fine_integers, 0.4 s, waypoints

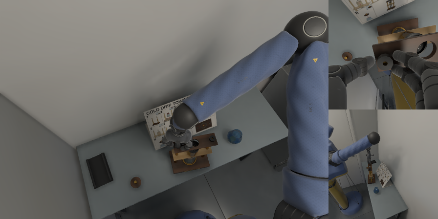R 555 -132 359, -1 0 -100, -61 -79 0, 33, tips 0 -28 176, 15 28 178, -15 27 178. Base. Camera 322 87 1342, 39 -25 -89, -56 -83 -1
55467,-13231,35924,-29737,10118,123,3301,0,-2812,17631,1517,2752,17798,-1517,2725,17810,0,0,0

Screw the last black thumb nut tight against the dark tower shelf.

55250,-13183,35859,-31353,-1782,13,3320,0,-2824,17629,1517,2740,17800,-1517,2700,17856,-4,18,1
